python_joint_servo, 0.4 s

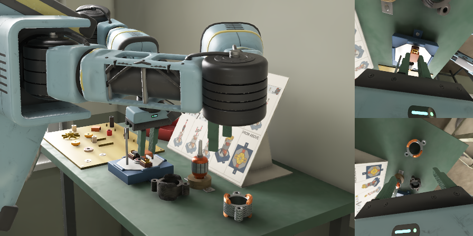R joints 116 69 -82 124 -88 95 -65, 414 -319 160, 0 0 -100, -87 -50 0, 94. L joints 124 -6 -107 93 95 -82 2, 392 -70 69, 2 18 -98, -100 10 0, 21. Torso joints 382. Base. Camera -297 -1055 500, 60 75 -28, 78 -63 0
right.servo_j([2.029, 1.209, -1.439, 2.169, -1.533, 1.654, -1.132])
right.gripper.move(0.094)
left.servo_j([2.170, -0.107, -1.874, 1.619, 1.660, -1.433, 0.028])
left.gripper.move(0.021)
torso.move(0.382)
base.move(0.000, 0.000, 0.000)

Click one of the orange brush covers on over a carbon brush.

right.servo_j([2.034, 1.210, -1.436, 2.169, -1.530, 1.658, -1.131])
left.servo_j([2.166, -0.117, -1.903, 1.612, 1.655, -1.405, 0.030])
left.gripper.move(0.009)
torso.move(0.380)
